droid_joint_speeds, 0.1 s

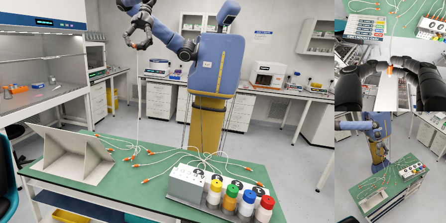R joints 147 52 -121 116 -77 10 56, 750 -357 661, 50 -4 -87, -4 100 -7, 5, tips 0 -16 158, 15 9 160, -15 15 160. Torso joints 920. Base. Camera 1572 50 718, -89 -25 -38, -29 95 6

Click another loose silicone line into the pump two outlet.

[0.08, -0.04, -0.03, -0.06, -0.01, 0.08, -0.03, 1.00, 0.000, 0.000, 0.000, 0.000, 0.000, 0.000, 0.000, 0.000, 0.000, -0.004, 0.000, 0.000, 0.00]
